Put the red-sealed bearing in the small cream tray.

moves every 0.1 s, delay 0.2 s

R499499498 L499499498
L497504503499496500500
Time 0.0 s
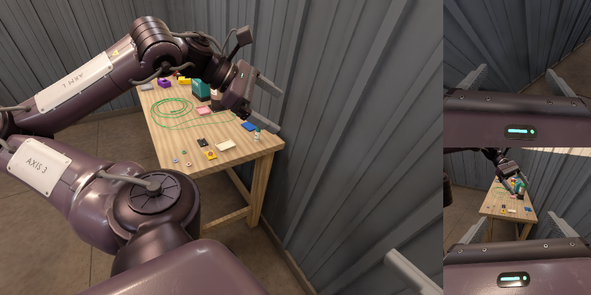C540 R551549274468517593588468535110e594591163 L531560347585552492477524406110e411554312

L492511510498491501500e497506494
L489517515497487502500e497512495
L487521518496484502500e497515494
R500500499 L486523519495482502500e497520496
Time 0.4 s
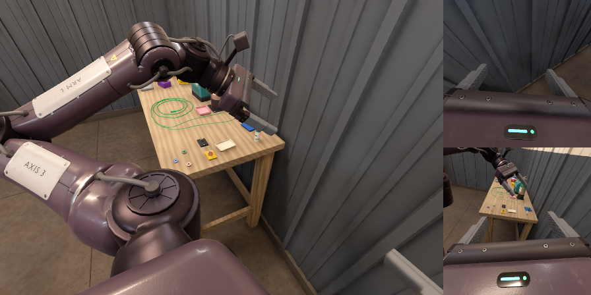C540 R551549274468517593588468535110e594591163 L529563350585552499485521403110e410555310

L486522519495482502500e500523499
L486522519496483502500e499517498
L485523519496483503494e498506493
L485523519495483503500
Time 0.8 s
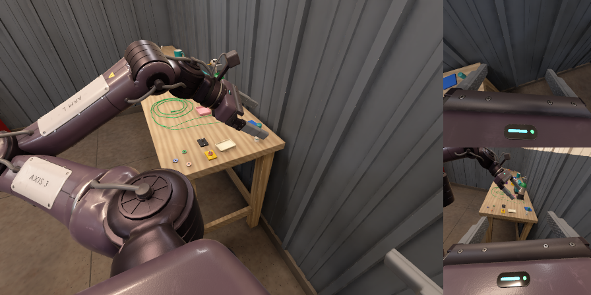C540 R551549274468517593588468535110e594591163 L524574359582555517511514402110e409564308

L485522519495483502486
L485522519496482502500
L484523519496482502478
L484522518496483502500
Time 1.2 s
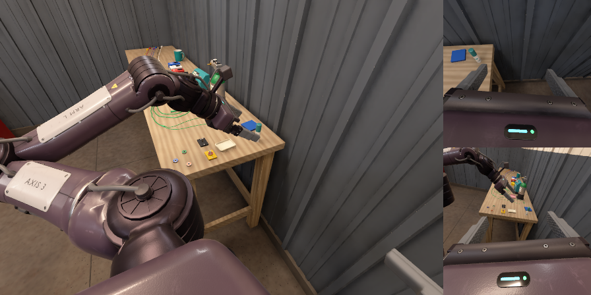C540 R551549274468517593588468535110e594591163 L516586369571561535539506408099e408565304

L484522518496483502493e501498503
L484522518495482503500e502496507
L484522519495482502492e503495509
L484522518496483502500e503495509
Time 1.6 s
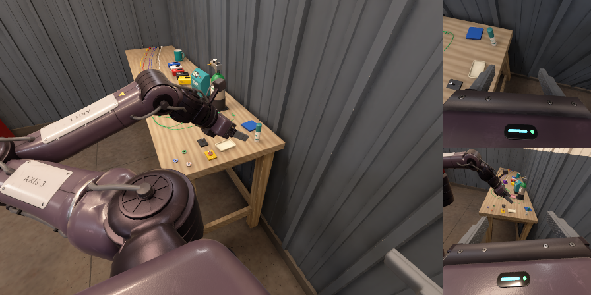C540 R551549274468517593588468535110e594592163 L510596378558566548562502422081e408564305

L484522518496483502492e503494512
L484522518495483502500e505494516
L484522517495483502492e507494516
L483522517496482503500e508495519
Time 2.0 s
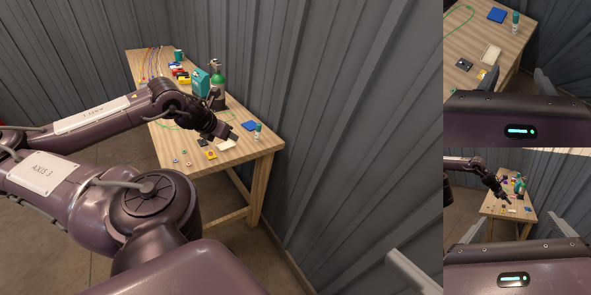C540 R551549274468517593588468535110e594591163 L504605386545570555578499438065e409562308

L483521517496482503492e510495521
L483521517496483502500e510495521
L483522517495483502497e512499522
L483521517495483502500
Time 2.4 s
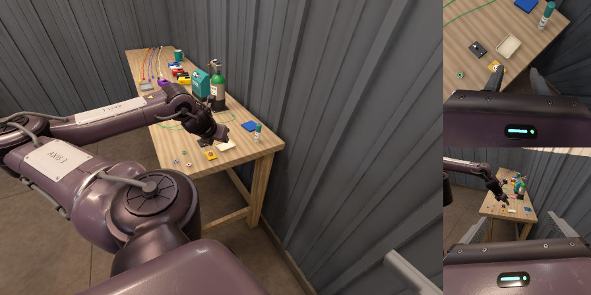C540 R551549274468517593588468535110e593591163 L496616394526576560592499461049e412559315

L483521517496483502500
L484519515497487502500
L488515513
L492509508
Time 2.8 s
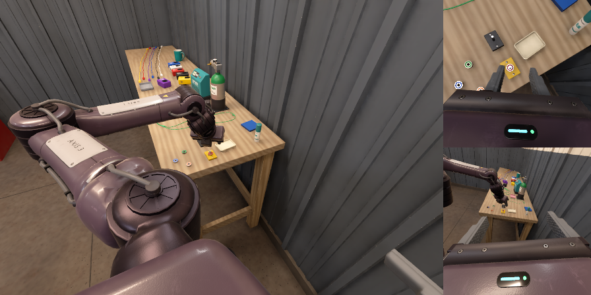C540 R551549273468517593588468535110e593591162 L488626403508581558599500488046e419558326

L496502502500500500500
hold
L500499499
L500499499500500500490
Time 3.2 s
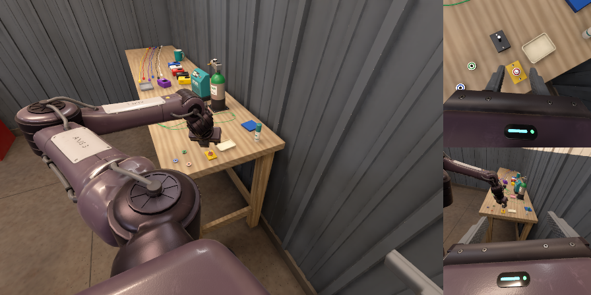C540 R551549273468517593588468535110e594591163 L486629406507581558599500489046e419558326

L500504500
L501512502
L501520504
L501524505e506503509
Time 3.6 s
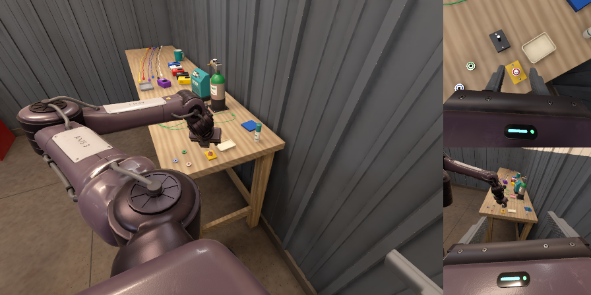C540 R551549273468517593588468535110e594591163 L486632406507581558599500489037e420558327

L501523504e506504507
L500520502
L500515500
L500510499
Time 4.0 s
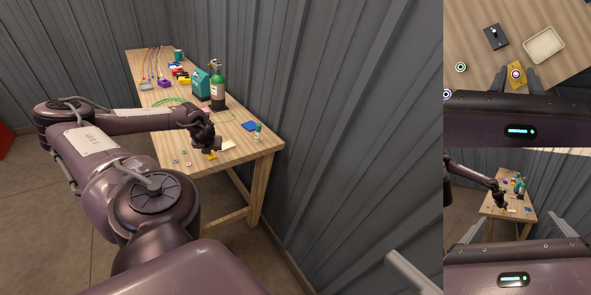C540 R551549273468517593588468535110e593592162 L487643409507581558599500489036e422559330

L500505499
hold
hold
hold
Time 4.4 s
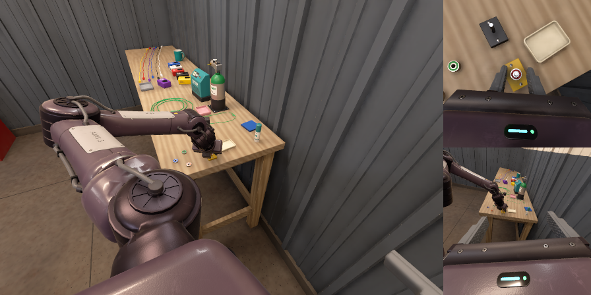C540 R551549273468517593588468535110e593592162 L487646409507581558599500489036e423559331

hold
hold
L499498498
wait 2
L500499498501500500464
hold
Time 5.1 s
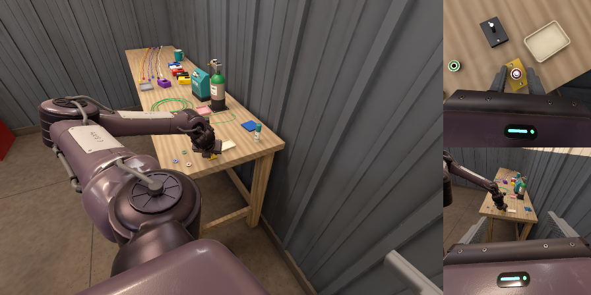C540 R551549273468517593588468535110e593592162 L487646409507581558599500489036e423559331

L500499499500500500500
hold
L500498499
hold
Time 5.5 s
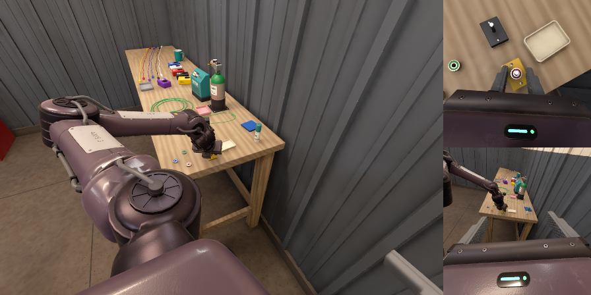C540 R551549273468517593588468535110e593592162 L487646409506581558599500489021e423559331

hold
L501496498
L500491498
L500485498
L500482499
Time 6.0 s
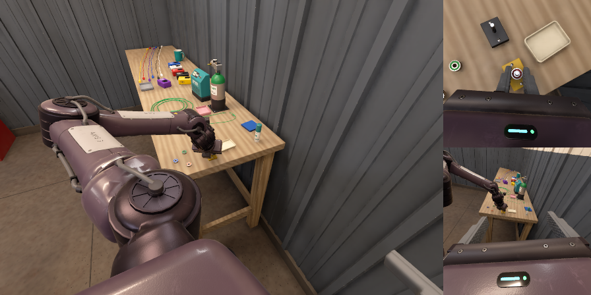C540 R551549273468517593588468535110e593592162 L487645408506581558599500489021e423559330

L504479502
L509477507500502499500e503503504
L515482515500503500500e510506513
L523492523500504500500
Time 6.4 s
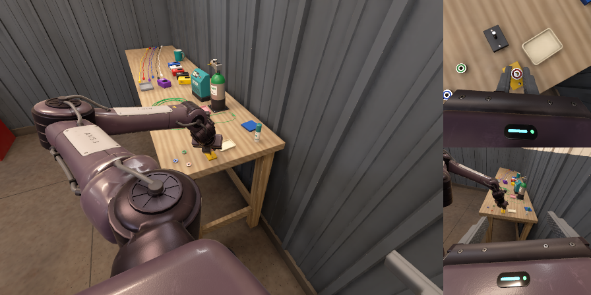C540 R551549273468517593588468535110e593592162 L488638409507581558599500488021e422558330

L527502526500504500500
L525509524500504500500
L519512518501503500500
L512511511501502500500
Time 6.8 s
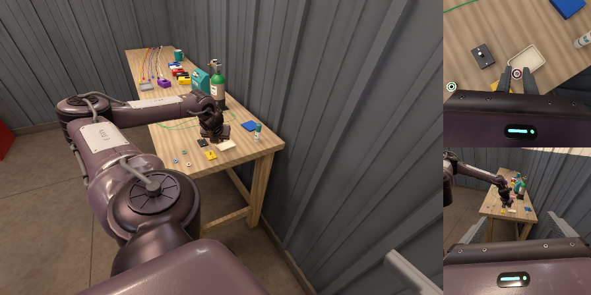C540 R551549273468517593588468535110e593592162 L499635420511581557598500482021e432560340

L506507505
L502502501
hold
hold
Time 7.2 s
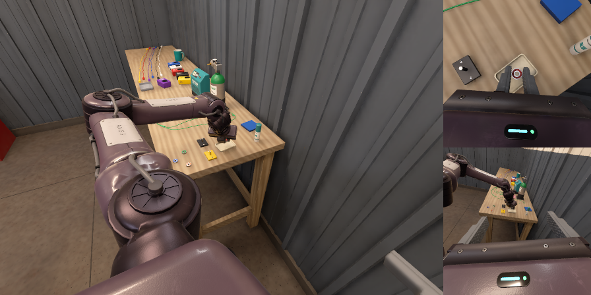C540 R550549273468517593588468535110e593592162 L504640425512581557598500480021e436560343

L499506499
L499513499
L500512499
L500508499500501500500
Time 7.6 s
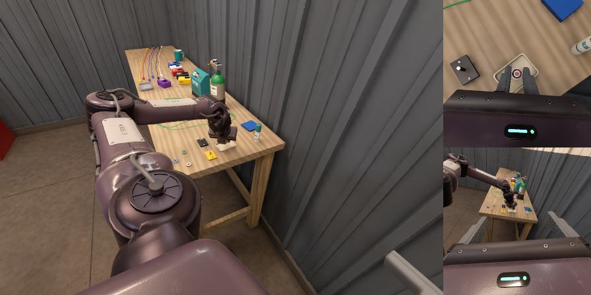C540 R551549273468517593588468535110e593592162 L503642425512581557598500480021e437560343

R499499498 L499506498
L499504498
L499502499
L499500499
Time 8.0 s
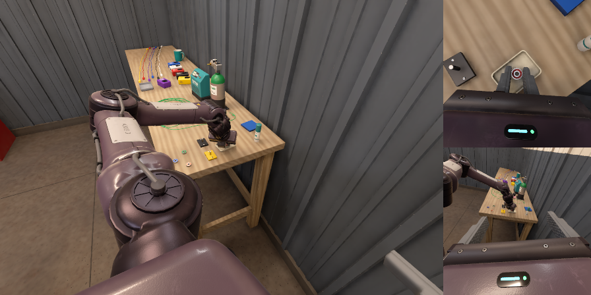C540 R551549273468517593588468535110e593592162 L504646425512581557598500479021e438560344

hold
hold
L499499499500500500514
L499499499500500500506
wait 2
L500498499
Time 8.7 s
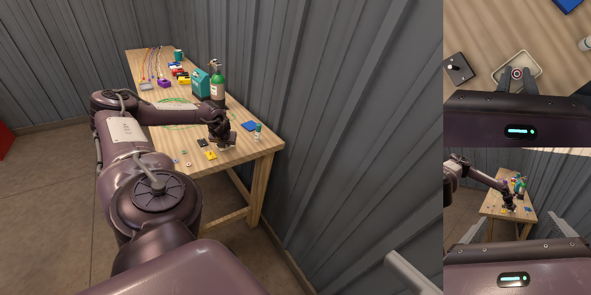C540 R550549273468517593588468535110e593592162 L503647425512581557598500479029e438560344

L500493498
L500485498501500500530
L499475496
L498468492500500500540e490503494
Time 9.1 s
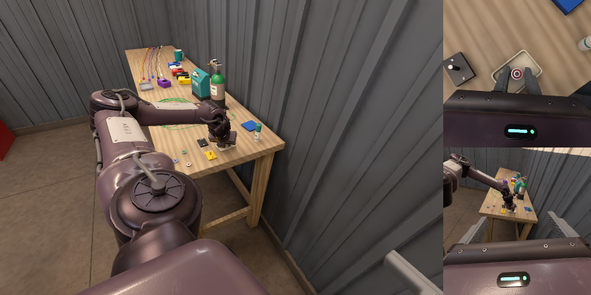C540 R550549273468517593588468535110e593592162 L503646425512581557598500479027e438560344

L496463484500500500540
L496464478500500500540
L495472480500500500540
L497480485500500500540
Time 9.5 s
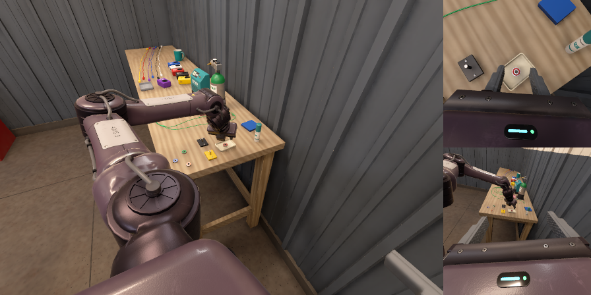C540 R550549273468517593588468535110e593591162 L502631420513581557598500479061e431560339

L498490492500499500527
hold
hold
hold
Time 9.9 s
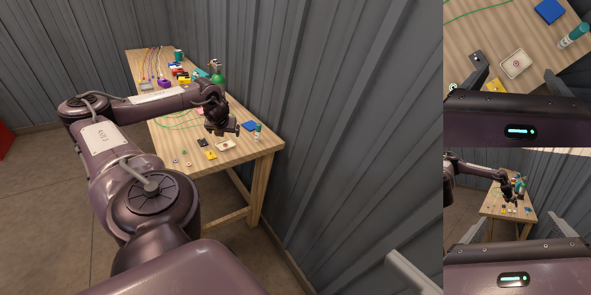C540 R551549273468517593588468535110e594591163 L501624415512581558598500479110e429560337

hold
hold
hold
hold
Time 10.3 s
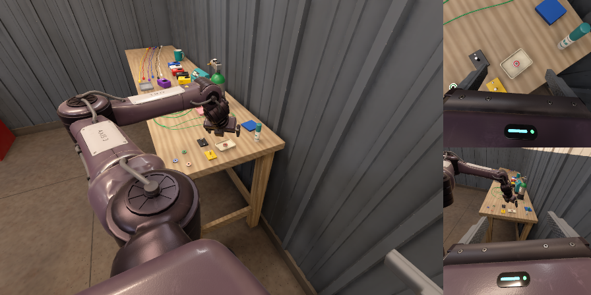C540 R551549273468517593588468535110e594591163 L501624415512581558598500479110e429560337

hold
hold
hold
hold
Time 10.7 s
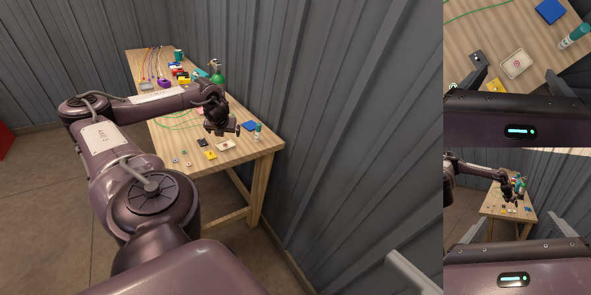C540 R551549273468517593588468535110e593591162 L501624415512581558598500480110e429560337

done
